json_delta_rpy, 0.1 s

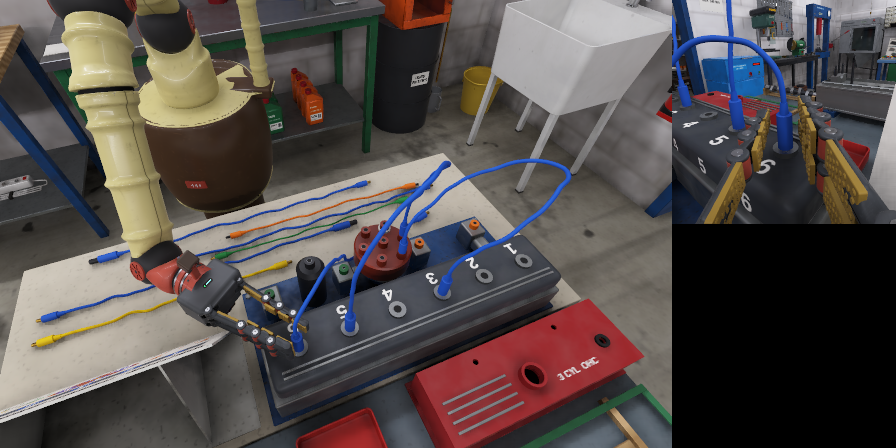R 734 357 155, 46 89 0, 89 -46 0, 30. Base. Camera 949 444 659, -65 -3 -76, -2 100 -2

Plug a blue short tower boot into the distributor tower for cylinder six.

{"arm": {"position": {"x": -4.5, "y": -9.3, "z": 2.3}, "rotation": {"roll": -0.2, "pitch": 0.1, "yaw": 0.5}}}
